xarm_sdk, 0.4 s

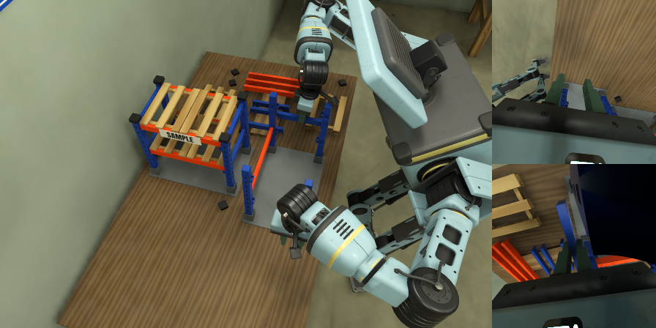R 380 -177 189, 10 -3 -99, 35 94 1, 11. L 476 301 233, 0 1 -100, 94 -35 0, 35. Base. Camera 580 713 1198, 0 -58 -82, -100 5 -4
right.set_servo_cartesian([380.4, -176.6, 189.0, 179.3, 6.0, 159.6])
right.set_gripper_position(84)
left.set_servo_cartesian([475.7, 300.6, 233.4, -180.0, -0.3, 69.7])
left.set_gripper_position(267)
base.move(0.0, 0.0, 0.0)

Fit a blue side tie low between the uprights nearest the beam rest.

right.set_servo_cartesian([380.8, -176.5, 170.1, 179.2, 6.1, 159.6])
right.set_gripper_position(0)
left.set_servo_cartesian([475.5, 300.6, 232.6, -179.9, -0.3, 69.7])
base.move(0.0, 0.1, 0.0)
